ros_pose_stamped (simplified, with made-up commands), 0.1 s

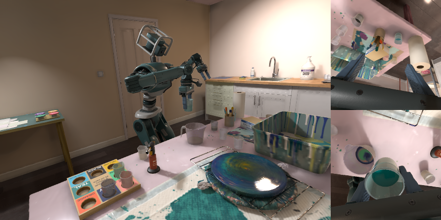R 373 -328 287, 0 0 -100, -17 -98 0, 55. L 409 246 389, 49 -13 -86, 26 97 0, 87. Base. Camera 619 -1283 539, -36 89 -26, 93 36 -7
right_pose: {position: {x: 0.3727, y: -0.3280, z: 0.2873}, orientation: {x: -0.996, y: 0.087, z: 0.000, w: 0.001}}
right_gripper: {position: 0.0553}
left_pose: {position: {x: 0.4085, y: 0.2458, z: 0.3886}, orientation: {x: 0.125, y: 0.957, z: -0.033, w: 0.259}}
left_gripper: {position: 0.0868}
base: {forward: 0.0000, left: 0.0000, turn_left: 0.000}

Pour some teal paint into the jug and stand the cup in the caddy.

right_pose: {position: {x: 0.3724, y: -0.3279, z: 0.2877}, orientation: {x: -0.996, y: 0.087, z: 0.000, w: 0.001}}
right_gripper: {position: 0.0486}
left_pose: {position: {x: 0.4080, y: 0.2458, z: 0.3890}, orientation: {x: 0.125, y: 0.957, z: -0.033, w: 0.260}}
base: {forward: -0.0049, left: -0.0282, turn_left: -0.101}
